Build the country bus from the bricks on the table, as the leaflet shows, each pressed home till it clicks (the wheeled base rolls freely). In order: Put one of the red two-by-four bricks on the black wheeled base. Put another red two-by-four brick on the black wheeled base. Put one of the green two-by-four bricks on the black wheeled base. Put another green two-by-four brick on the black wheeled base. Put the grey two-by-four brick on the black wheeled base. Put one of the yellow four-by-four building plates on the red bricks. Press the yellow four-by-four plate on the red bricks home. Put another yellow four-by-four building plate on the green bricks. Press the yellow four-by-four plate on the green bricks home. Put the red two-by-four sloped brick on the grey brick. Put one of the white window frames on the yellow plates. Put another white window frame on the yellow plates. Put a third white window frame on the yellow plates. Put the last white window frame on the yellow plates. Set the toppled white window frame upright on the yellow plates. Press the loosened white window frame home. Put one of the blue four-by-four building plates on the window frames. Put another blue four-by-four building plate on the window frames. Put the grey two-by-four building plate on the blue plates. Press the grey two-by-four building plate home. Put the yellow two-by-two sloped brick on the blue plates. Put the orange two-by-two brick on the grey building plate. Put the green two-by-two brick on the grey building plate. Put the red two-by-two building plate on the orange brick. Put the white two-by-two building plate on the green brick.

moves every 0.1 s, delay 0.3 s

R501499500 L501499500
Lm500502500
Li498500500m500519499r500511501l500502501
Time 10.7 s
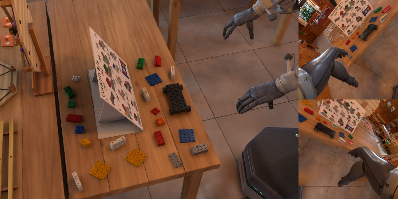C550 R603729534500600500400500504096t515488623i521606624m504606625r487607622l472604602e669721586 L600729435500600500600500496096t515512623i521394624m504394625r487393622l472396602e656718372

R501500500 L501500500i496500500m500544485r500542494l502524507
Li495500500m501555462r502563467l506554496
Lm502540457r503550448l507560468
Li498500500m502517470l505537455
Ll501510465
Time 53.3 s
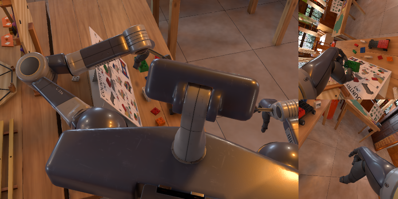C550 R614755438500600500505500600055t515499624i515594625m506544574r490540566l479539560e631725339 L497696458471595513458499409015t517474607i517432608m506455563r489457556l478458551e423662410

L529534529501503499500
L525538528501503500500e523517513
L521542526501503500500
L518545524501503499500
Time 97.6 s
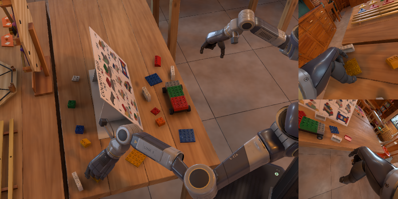C550 R576755535500600500405500530055t515499624i515594625m506544574r490540566l478539559e668744533 L453777394482597518571500571049t515497624i515410625m506456574r490459566l478461559e542718353

hold
hold
hold
hold
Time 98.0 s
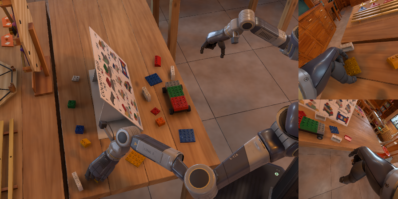C550 R576755535500600500405500530055t515499624i515594625m506544574r490540566l478539559e668744533 L453780394481596519570500571049t516497624i515409625m506456574r490459566l478461559e542719354

Lt500498499i500503496
Lt500493494i500512483
Lt501487485i501512483
Lt500487484i501509488
Lt500491489i501503497
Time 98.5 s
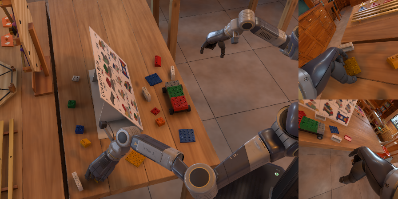C550 R576755535500600500405500530055t515499624i515594625m506544574r490540566l478539559e668744533 L453780394481596519570500571049t516497624i515410624m506456574r490459566l478461559e542719354

Lt498501502i500502500
Lt499498505i501507499m500500498r500500498l501500499
Li501507499m500500497r500500497l501500497
Lt500494499i501506498m500500497
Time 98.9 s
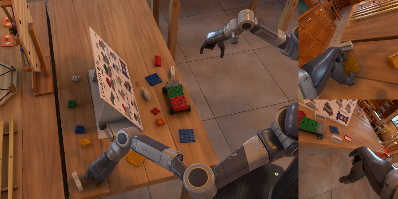C550 R576755535500600500405500530055t515499624i515594625m506544574r490540566l478539559e668744533 L453782394482597519570499571033t517486609i516420608m506456574r490459566l478461559e542720354

Lt500492498i501506498m500500497r500500497l500500498
Lt500491496i501508497m500500497r500500497l500500498
L501501500t500490496m500500497l500499498
Li501509497m500500497r500500497l501499498
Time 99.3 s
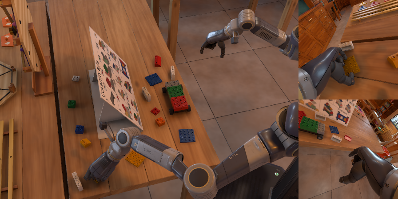C550 R576755535500600500405500530055t515499624i515594625m506544574r490540566l478539559e668744533 L453781394481596519570500571032t515487613i516423608m506456571r490459563l479461557e542719354

hold
Lt501489498m500500497r500499497l500499498
hold
hold
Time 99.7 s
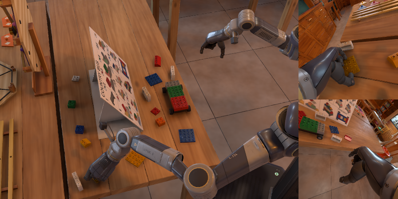C550 R576755535500600500405500530055t515499624i515594625m506544574r490540566l478539559e668744533 L453782394482597519570500571033t515488611i516423608m506456568r490460560l479460554e542720354

Lm500499498r499499499l500499498
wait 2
Lr500499499
L501496500
L501492500
L500485499
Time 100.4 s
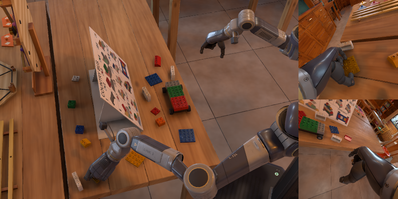C550 R576755535500600500405500530055t515499624i515594625m506544574r490540566l478539559e668744533 L453782394481597519570500571034t515488611i516423608m506455563r490458556l478458551e542720354

L500477499
L501465500500501500500
L502456500500502500500e497479493
L502449500500503500500e497475493
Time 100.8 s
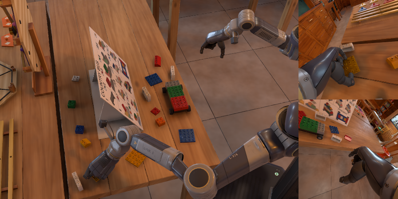C550 R576755535500600500405500530055t515499624i515594625m506544574r490540566l478539559e668744533 L453777394481597518570500571034t515488611i516423608m506455563r490457556l478458551e542718353

L502446502500504500500e498474494
L503445502500505500500e498475496
L504445502500505499500e499475497
L505445504500505499500e499474499
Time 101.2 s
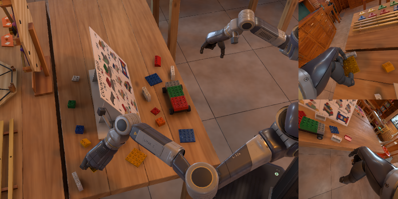C550 R576755535500600500405500530055t515499624i515594625m506544574r490540566l478539559e668744533 L454758394482596519572500569034t515488611i516423608m506455563r490457556l478458551e541710350

L506446505500505500500e499474501
L508446507500505500500e499474503
L510447508500505500500e499474505
L513448512500505500500e500474506
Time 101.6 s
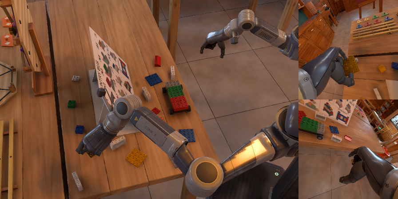C550 R576755535500600500405500530055t515499624i515594625m506544574r490540566l478539559e668744533 L455731396484597520578500563034t515488611i516423608m506455563r490457556l478458551e541696348

L517450515500505500500e500475507
L522456520500505500500t501490499i501509496
L527464525500504500500e497490512
L533477531500504500500e495499513
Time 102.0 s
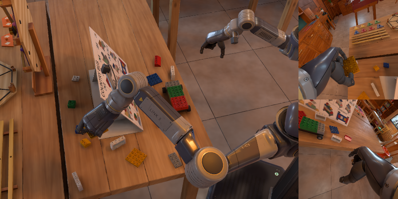C550 R576755535500600500405500530055t515499624i515594625m506544574r490540566l478539559e668744533 L461708401485597521582500557034t515488611i516423608m506455563r490457556l478458551e541685350

L537491535500505500500e497498509
L538505535500505500500e498496507
L538515534500505499500e497501507
L536521533500505499500e495507509
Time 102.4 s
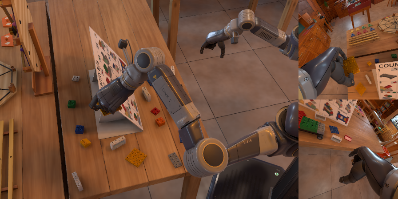C550 R576755535500600500405500530055t515499624i515594625m506544574r490540566l478539559e668744533 L472698412486597522586500552034t515488611i516424607m506455563r490457556l478458551e540682353

L534525532500505500500e494511511
L534529531500505500500e493514514
L533531531501505499500e493515515
L532532530501505499500e494513516
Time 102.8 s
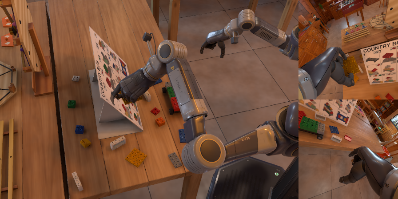C550 R576755535500600500405500530055t515499624i515594625m506544574r490540566l478539559e668744533 L488705428488597523589501545034t515488611i516424607m506455563r490457556l478458551e539682356

L531533528500505500500
L531534528500505500500
L530535528500505499500t502489499i501508498
L530535527500505499500
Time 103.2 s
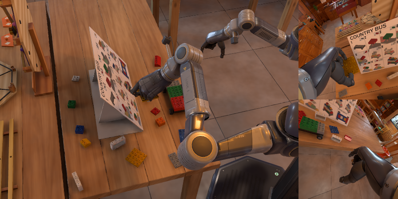C550 R576755535500600500405500530055t515499624i515594625m506544574r490540566l478539559e668744534 L504721443490597524593501538034t515488611i516424607m506455563r490457556l478458551e536690364

Re499500499 L530536526500505500500e497515524
L529537526500505500500e498514525
Re500499499 L528537526500505500500
L528537526500504500500
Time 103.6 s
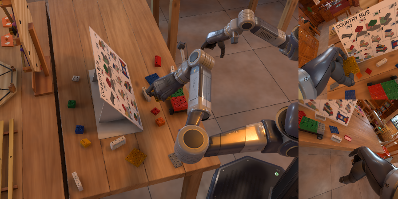C550 R576755535500600500405500530055t515499624i515594625m506544574r490540566l478539559e668744534 L516735454492597524595500532034t515488612i516424607m506455563r490457556l478458551e534696372

L527537525501504500500
L525536521501504500500
L520532517500503500500
L513525511
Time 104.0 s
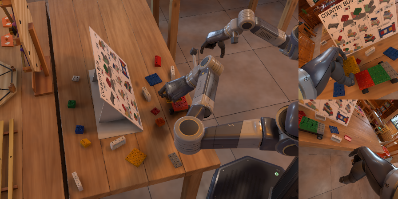C550 R576755535500600500405500530055t515499624i515594625m506544574r490540566l478539559e668744533 L528751465493597525597500525034t515488612i516424607m506455563r490457556l478458551e534702384

L507517505
L503508501e501502503
hold
hold
